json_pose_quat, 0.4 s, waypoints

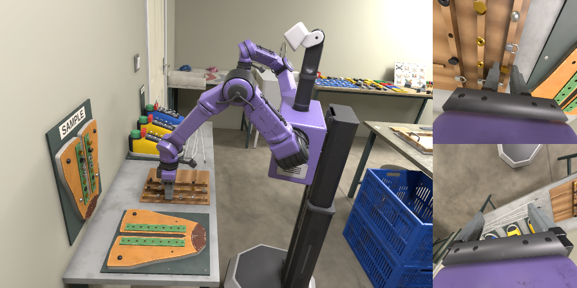R 325 -224 318, 0 0 -100, 0 100 0, 94. L 486 292 31, 0 0 -100, -28 96 0, 26. Base. Camera 140 1113 707, 19 -87 -45, -97 -25 8
{"right": {"position": [0.325, -0.224, 0.318], "rotation": [0.000, 0.000, 1.000, 0.000], "gripper": 0.094}, "left": {"position": [0.486, 0.292, 0.031], "rotation": [0.000, -0.144, 0.990, -0.001], "gripper": 0.026}, "base": [0.000, 0.000, 0.000]}

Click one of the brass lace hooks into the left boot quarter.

{"right": {"position": [0.326, -0.224, 0.318]}, "left": {"rotation": [0.000, -0.148, 0.989, -0.001], "gripper": 0.000}, "base": [0.000, 0.000, -0.001]}
